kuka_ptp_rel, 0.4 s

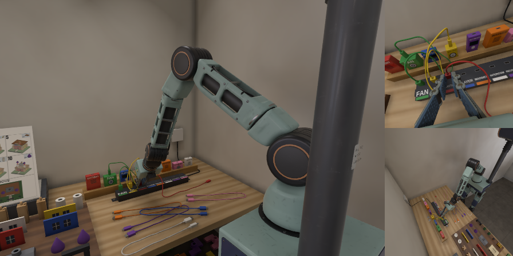R joints -13 51 -2 104 30 -21 -16, 698 85 58, 70 -5 -71, -7 -100 0, 16. Torso joints 434. Camera -192 448 518, 78 -58 -22, -59 -80 0

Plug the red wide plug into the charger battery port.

PTP_REL {A1 0.28, A2 0.41, A3 0.34, A4 -0.10, A5 -0.38, A6 -0.53, A7 0.24}
GRIP(28.1)
